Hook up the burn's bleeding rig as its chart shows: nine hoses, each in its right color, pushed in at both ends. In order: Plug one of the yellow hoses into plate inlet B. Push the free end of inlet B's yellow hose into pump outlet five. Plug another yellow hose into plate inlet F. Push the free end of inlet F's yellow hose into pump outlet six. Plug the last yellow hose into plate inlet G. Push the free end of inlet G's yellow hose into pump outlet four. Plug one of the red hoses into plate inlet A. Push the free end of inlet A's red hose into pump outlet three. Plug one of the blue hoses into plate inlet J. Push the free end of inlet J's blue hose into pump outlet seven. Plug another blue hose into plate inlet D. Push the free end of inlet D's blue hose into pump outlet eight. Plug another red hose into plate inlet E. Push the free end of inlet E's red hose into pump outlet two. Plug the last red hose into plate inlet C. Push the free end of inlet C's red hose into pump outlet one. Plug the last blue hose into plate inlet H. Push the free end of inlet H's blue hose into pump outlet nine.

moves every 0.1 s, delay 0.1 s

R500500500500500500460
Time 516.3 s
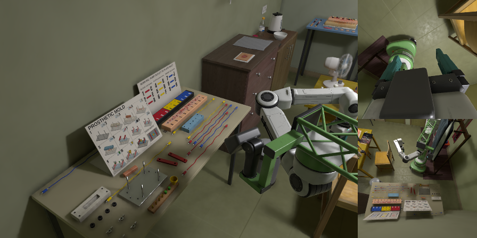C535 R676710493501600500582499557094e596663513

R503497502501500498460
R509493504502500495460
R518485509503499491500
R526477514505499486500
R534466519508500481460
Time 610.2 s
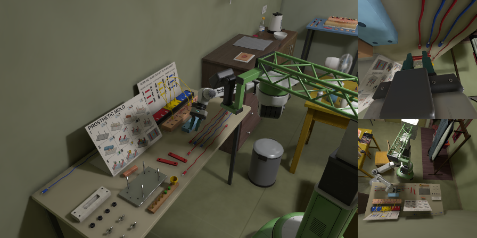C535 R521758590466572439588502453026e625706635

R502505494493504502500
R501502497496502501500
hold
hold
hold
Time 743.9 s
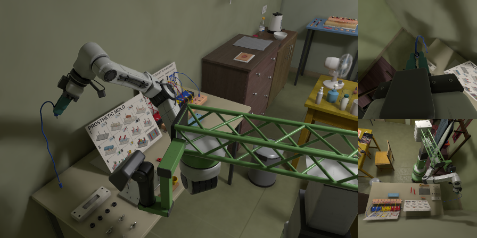C535 R396631450438575476467503594012e479646500

R505485475499482505500
R503487478499484504500
R502490482499487503500
R501493486499490502500
R500495490500493502500
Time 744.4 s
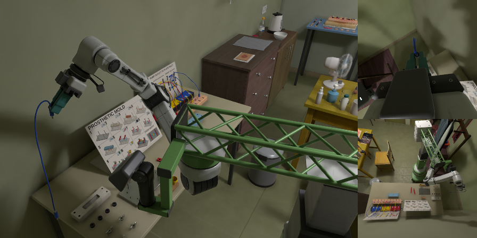C535 R399623438442569457440501580012e472648498

R499497493500495501500
R499500495
hold
R498502499500500500500
hold
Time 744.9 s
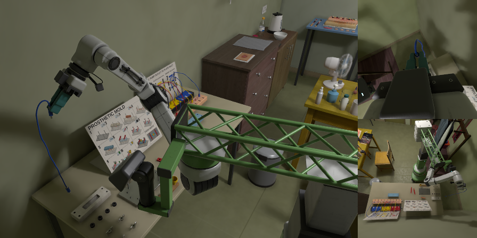C535 R400622436444568453436500577012e470648497

hold
hold
hold
hold
hold
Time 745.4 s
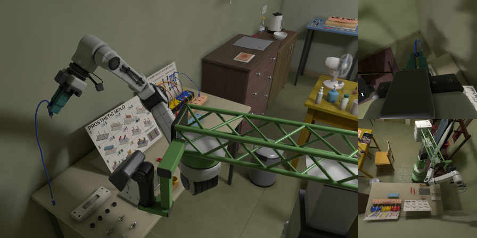C535 R400622436444568453436500576012e470648497

hold
B500498499
B499494495
B498488490
B497481485
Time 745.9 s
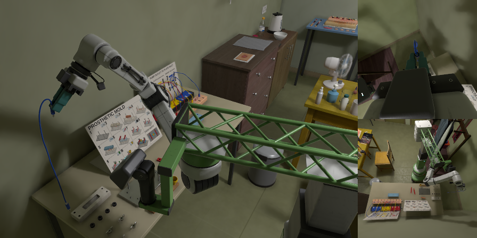C535 R401622440443568454436500577012e472648499

B496475481
B496470477
B495465473
B494461469
B493458467
